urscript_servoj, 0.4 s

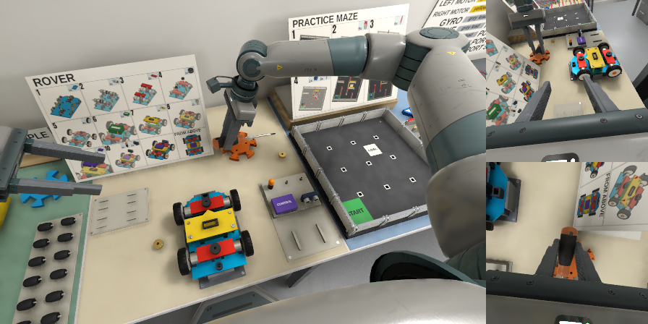R joints 85 37 -94 105 -89 68 -23, 591 -99 67, 1 30 -95, 100 -1 0, 32. L joints 75 74 -79 124 -52 51 -58, 462 200 196, 0 -82 -57, -100 0 0, 70. Torso joints 656. Base. Camera 126 -19 588, 57 -17 -80, -27 -96 0
servoj([1.4893, 0.6544, -1.6473, 1.8291, -1.5546, 1.1817, -0.4065]) # right
rq_move(190) # right
servoj([1.3108, 1.2966, -1.3852, 2.1556, -0.8998, 0.8949, -1.0093]) # left
rq_move(116) # left
set_torso([0.656])
set_base([0.000, 0.000, 0.0000])

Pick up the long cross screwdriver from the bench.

servoj([1.4640, 0.6186, -1.6866, 2.0428, -1.6856, 1.1512, -0.1418]) # right
rq_move(255) # right
servoj([1.3129, 1.2958, -1.3846, 2.1552, -0.9002, 0.8964, -1.0065]) # left
set_torso([0.655])
set_base([0.000, 0.000, -0.0002])
